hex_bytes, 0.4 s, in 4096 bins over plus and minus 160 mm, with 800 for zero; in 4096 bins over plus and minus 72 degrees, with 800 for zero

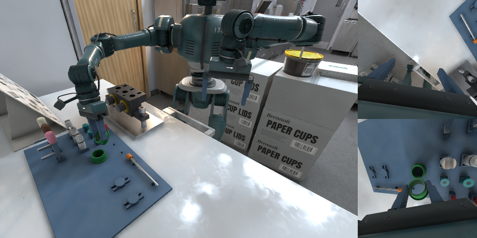R -268 408 489, 14 95 -27, -76 27 59, 45. L 145 264 505, 0 100 0, -98 0 21, 110. Base. Camera 498, 1 56 83, 100 -2 0

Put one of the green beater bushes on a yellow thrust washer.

5F39927188A064780AAED800800800800800800000800800800
